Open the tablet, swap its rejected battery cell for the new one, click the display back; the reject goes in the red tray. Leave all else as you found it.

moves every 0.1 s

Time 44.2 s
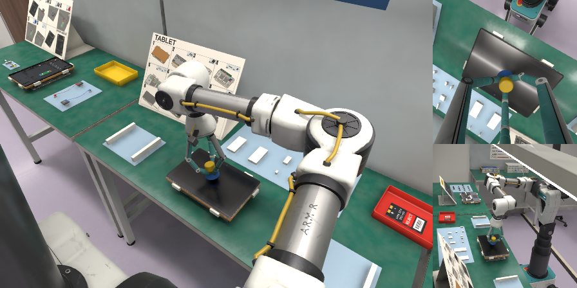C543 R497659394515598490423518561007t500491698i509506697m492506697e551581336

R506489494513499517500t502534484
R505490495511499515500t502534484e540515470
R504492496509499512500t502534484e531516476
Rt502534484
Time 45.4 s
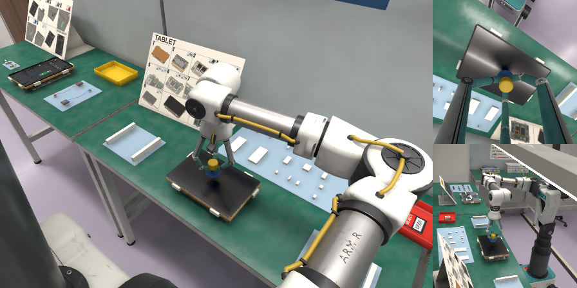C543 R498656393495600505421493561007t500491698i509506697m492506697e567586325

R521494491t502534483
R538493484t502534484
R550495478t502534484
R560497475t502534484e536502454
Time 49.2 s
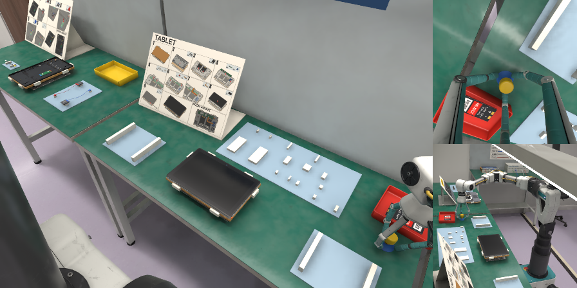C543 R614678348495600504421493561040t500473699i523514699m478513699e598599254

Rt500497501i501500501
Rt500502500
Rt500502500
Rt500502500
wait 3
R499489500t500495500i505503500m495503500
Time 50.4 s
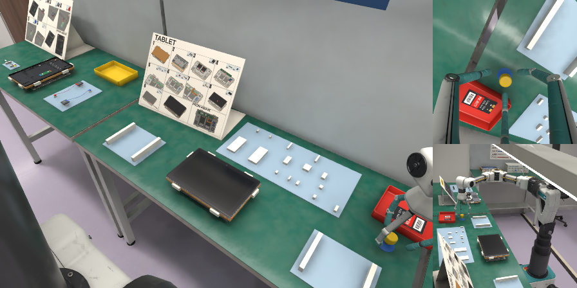C543 R614670347495600504421493561069t500458700i535520700m465520699e598596254

R495456495499500498500
R492451493498500497500m499500500e500482500
R491448492497500497500e499479499
R491453492497500497500
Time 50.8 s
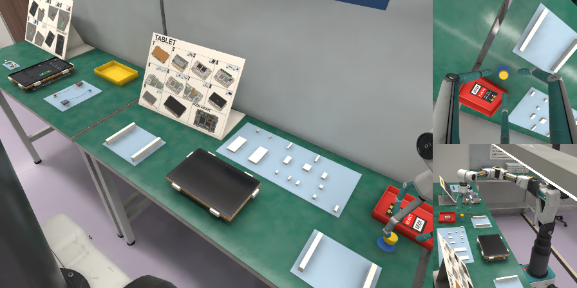C543 R613655345498600503421496561070t500458700i536521700m464521699e597591253

R493462493497500498500
R495477496
hold
hold
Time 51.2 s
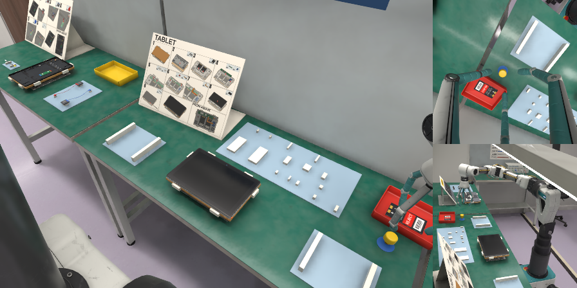C543 R611645343499600500421499561070t500458700i536521700m464521699e597587253

hold
hold
hold
hold
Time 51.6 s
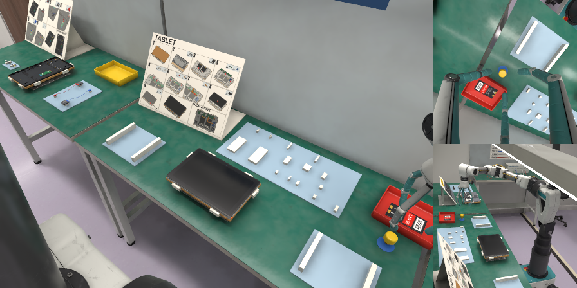C543 R611645343499600500421499561070t500458700i536521700m464521699e597587253

hold
hold
hold
hold
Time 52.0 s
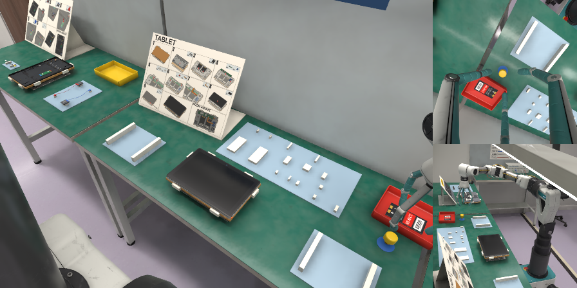C543 R611645343499600500421499561070t500458700i536521700m464521699e597587253

done
